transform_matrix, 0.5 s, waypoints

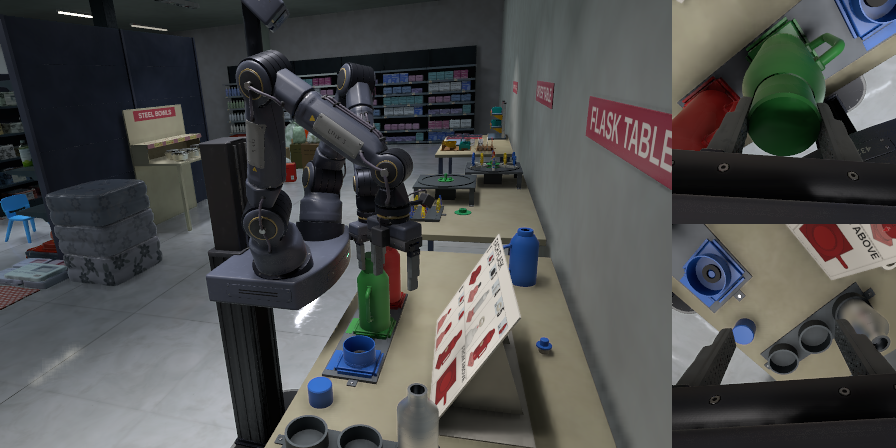R 399 -320 307, 0 0 -100, 81 -58 0, 90. L 280 -42 214, 0 0 -100, -65 -76 0, 55. Base. Camera 566 -1139 690, -31 90 -30, 95 31 -6
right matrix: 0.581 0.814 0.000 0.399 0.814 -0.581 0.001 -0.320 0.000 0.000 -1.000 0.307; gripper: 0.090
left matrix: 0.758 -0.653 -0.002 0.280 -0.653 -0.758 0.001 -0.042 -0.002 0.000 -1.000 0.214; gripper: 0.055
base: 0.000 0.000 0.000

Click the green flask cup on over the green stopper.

right matrix: 0.581 0.814 0.000 0.399 0.814 -0.581 -0.001 -0.320 -0.001 0.000 -1.000 0.307
left matrix: 0.757 -0.653 -0.007 0.278 -0.653 -0.757 0.006 -0.042 -0.010 0.000 -1.000 0.215; gripper: 0.067
